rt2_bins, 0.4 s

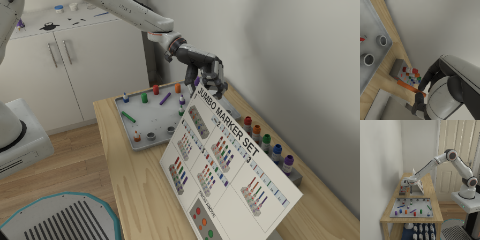R 640 -336 155, -44 -66 -61, 83 -56 1, 0, tips 25 52 155, 26 79 157, 9 62 96, -14 58 86, -31 57 78. Base. Camera 130 -900 715, 44 63 -64, 79 -61 -6

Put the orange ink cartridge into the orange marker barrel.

0 148 79 145 89 153 156 255 128 128 128 128 128 128 128 128 128 128 128 128 128 128 128 128 128 128
